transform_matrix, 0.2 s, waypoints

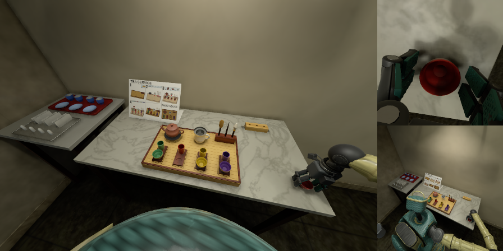R 588 -397 32, 0 0 -100, 9 -100 0, 74. Base. Camera 128 31 651, 69 28 -67, 38 -93 0
matrix: 0.996 0.086 0.000 0.588 0.086 -0.996 0.001 -0.397 0.000 -0.001 -1.000 0.032; gripper: 0.074
base: 0.000 0.000 0.000

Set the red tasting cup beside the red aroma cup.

matrix: 0.997 0.079 0.004 0.588 0.079 -0.997 -0.001 -0.397 0.004 0.002 -1.000 0.032; gripper: 0.044
base: 0.000 0.000 -0.001
